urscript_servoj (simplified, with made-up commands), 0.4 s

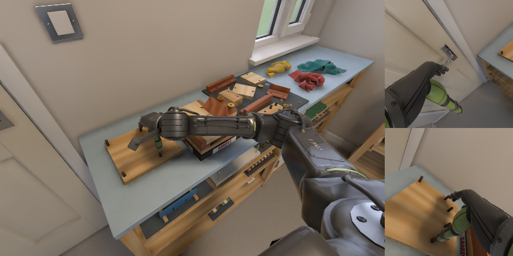R joints 66 40 -74 113 26 -70 64, 541 -98 66, 27 5 -96, 94 18 27, 96, tips 14 -12 123, 24 106 124, 7 106 125, -10 40 66, -21 39 59. L joints 109 64 -72 102 83 -93 36, 478 328 318, 0 0 -100, -100 0 0, 96, tips 15 12 123, 21 -106 124, 4 -106 125, -13 -107 122, -28 -104 102. Torso joints 340. Base. Camera 93 -36 513, 65 -33 -68, -45 -89 0
right: servoj([1.1475, 0.6994, -1.2987, 1.9790, 0.4602, -1.2275, 1.1254])
right: rq_move(0)
right: set_thumb([0.014, -0.012, 0.123])
right: set_index([0.024, 0.106, 0.124])
right: set_middle([0.007, 0.106, 0.125])
right: set_ring([-0.010, 0.040, 0.066])
right: set_little([-0.021, 0.039, 0.059])
left: servoj([1.8961, 1.1241, -1.2501, 1.7749, 1.4418, -1.6278, 0.6244])
left: rq_move(0)
left: set_thumb([0.015, 0.012, 0.123])
left: set_index([0.021, -0.106, 0.124])
left: set_middle([0.004, -0.106, 0.125])
left: set_ring([-0.013, -0.107, 0.122])
left: set_little([-0.028, -0.104, 0.102])
set_torso([0.340])
set_base([0.000, 0.000, 0.0000])

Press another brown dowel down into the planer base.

right: servoj([1.1180, 0.7008, -1.3116, 1.9812, 0.4033, -1.2095, 1.1528])
right: set_thumb([0.015, -0.010, 0.122])
right: set_middle([0.007, 0.107, 0.125])
left: servoj([1.8961, 1.1225, -1.2505, 1.7719, 1.4416, -1.6280, 0.6232])
set_base([0.000, 0.000, 0.0003])
